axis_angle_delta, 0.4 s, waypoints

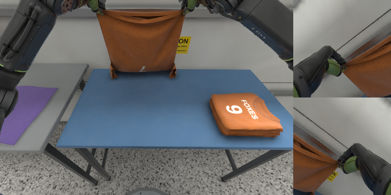R 674 -140 1139, 66 10 -75, 74 10 67, 0, tips 17 34 124, 21 49 125, 4 46 125, -13 47 122, -28 48 110. L 676 168 1137, 66 -9 -74, -74 10 -67, 0, tips 16 -35 123, 22 -49 125, 6 -48 126, -12 -47 122, -27 -48 109. Base. Head 0 47. Camera 103 0 1268, 68 0 -73, 0 -100 0

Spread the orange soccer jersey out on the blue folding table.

right position: -0.1 0.0 2.2; rotation: 0.00 -1.00 0.02 0.7; thumb: 0.4 3.5 -1.8; index: -0.3 -2.2 -1.2; middle: 0.1 -1.0 -0.5; ring: 0.0 0.1 0.0
left position: -0.1 0.0 2.2; rotation: -0.34 -0.94 -0.01 0.7; thumb: 0.4 -3.6 -1.8; index: -0.3 2.2 -1.1; middle: -0.1 1.2 -0.7; ring: 0.0 0.0 0.0; little: 0.0 0.0 0.0
base: 0.0 0.0 0.0
head: -0.1 0.1
